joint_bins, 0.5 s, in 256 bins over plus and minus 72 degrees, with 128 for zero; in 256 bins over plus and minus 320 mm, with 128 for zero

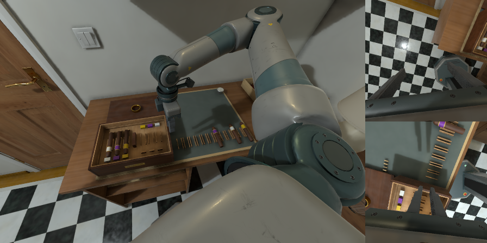R joints 105 49 -106 137 -88 79 13, 424 -213 972, 0 1 -100, -96 28 0, 22. L joints -26 128 27 119 118 -71 42, 483 375 1102, 0 0 -100, 0 -100 0, 128. Torso joints 710. Base. Head -37 50. Camera 116 -45 1430, 51 -38 -77, -60 -80 0

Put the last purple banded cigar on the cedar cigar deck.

124 166 122 133 116 132 24 44 128 128 128 128 128 128 128 255 128 128 128 128 128 128
